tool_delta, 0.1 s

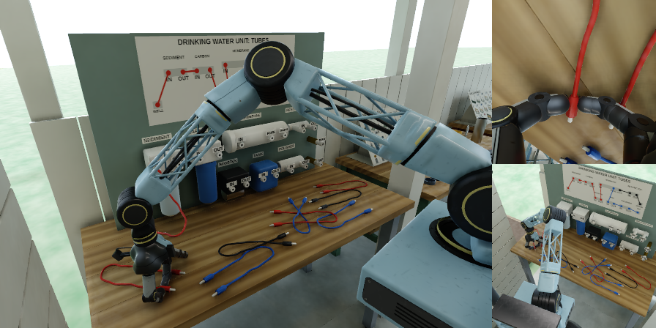R -251 634 585, 11 99 0, 7 0 100, 8, tips 0 -18 156, 30 127 154, 0 14 159, -30 126 156. Base. Camera 636, -1 39 92, 100 3 0

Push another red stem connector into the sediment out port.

R496485487500500499492t500514492i500500500m500477485r500501500 B500500500
